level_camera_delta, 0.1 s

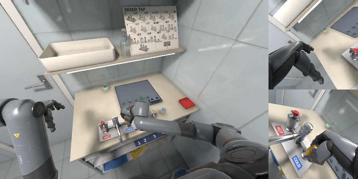R -49 597 351, 0 100 0, -71 0 70, 34, tips 17 21 123, 26 70 124, 6 72 124, -13 40 60. L -368 409 249, 0 100 0, 26 0 -96, 96, tips 17 13 122, 29 -106 123, 6 -107 125, -18 -107 121. Base. Camera 681, 0 68 73, 100 0 0

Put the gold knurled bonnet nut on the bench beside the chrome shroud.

R501500500499448500485t502524493i499488497m500489496r500501498 L500500500 B500500500
